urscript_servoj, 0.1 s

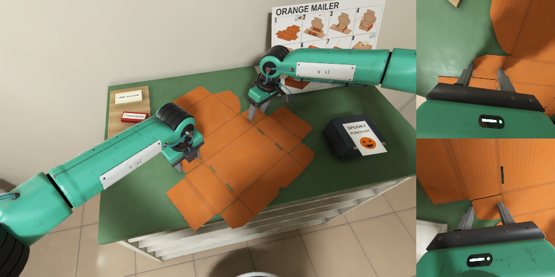R joints 83 31 -103 67 -84 71 17, 717 -228 16, -2 8 -100, -31 95 8, 56. L joints 78 24 -96 86 -100 74 82, 622 66 15, 3 -7 -100, 32 -95 7, 57. Torso joints 660. Base. Camera 300 122 612, 52 -20 -83, -37 -93 -1
servoj([1.4568, 0.5412, -1.7986, 1.1692, -1.4710, 1.2324, 0.2996]) # right
rq_move(125) # right
servoj([1.3689, 0.4239, -1.6823, 1.5081, -1.7440, 1.2910, 1.4363]) # left
rq_move(122) # left
set_torso([0.660])
set_base([0.000, 0.000, 0.0000])

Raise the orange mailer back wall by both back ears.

servoj([1.4615, 0.5407, -1.7958, 1.1761, -1.4673, 1.2369, 0.3047]) # right
rq_move(127) # right
servoj([1.3700, 0.4231, -1.6774, 1.5126, -1.7441, 1.2844, 1.4401]) # left
rq_move(127) # left
set_base([0.000, 0.000, -0.0006])
